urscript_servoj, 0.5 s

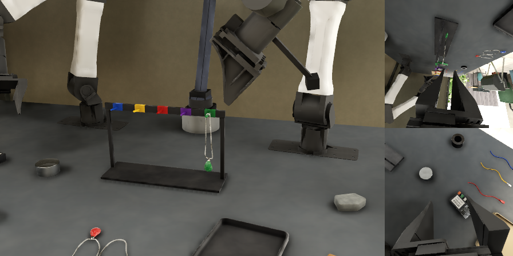R joints -38 -12 129 53 55 92, 335 -347 118, 46 37 -81, 76 -63 15, 75. L joints 12 -11 104 69 53 -65, 312 176 185, 13 -64 -76, 99 15 4, 22. Camera 1049 393 409, -87 -35 -34, -36 93 -2
servoj([-0.6704, -0.2027, 2.2540, 0.9238, 0.9578, 1.5985]) # right
rq_move(0) # right
servoj([0.2020, -0.1994, 1.8142, 1.2018, 0.9229, -1.1259]) # left
rq_move(180) # left

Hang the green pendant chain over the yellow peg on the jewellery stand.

servoj([0.2325, -0.1790, 1.7987, 1.2243, 0.8749, -1.2440]) # left
rq_move(190) # left
